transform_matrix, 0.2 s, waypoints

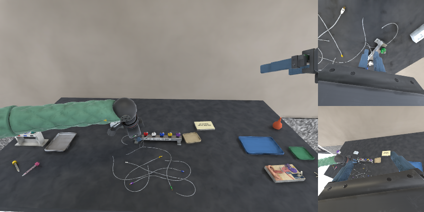R 631 -222 446, 71 55 -45, 53 -83 -18, 110. L 715 221 73, 37 -7 -93, 82 49 29, 16. Camera 150 16 590, 85 16 -51, 18 -98 0
right matrix: 0.471 0.529 0.706 0.631 0.115 -0.830 0.546 -0.222 0.875 -0.176 -0.452 0.446; gripper: 0.110
left matrix: -0.429 0.823 0.372 0.715 0.871 0.486 -0.069 0.221 -0.238 0.294 -0.926 0.073; gripper: 0.016

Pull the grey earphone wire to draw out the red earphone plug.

right matrix: 0.470 0.530 0.706 0.631 0.116 -0.830 0.546 -0.222 0.875 -0.175 -0.451 0.446
left matrix: -0.545 0.758 0.358 0.717 0.782 0.614 -0.108 0.221 -0.301 0.221 -0.928 0.067
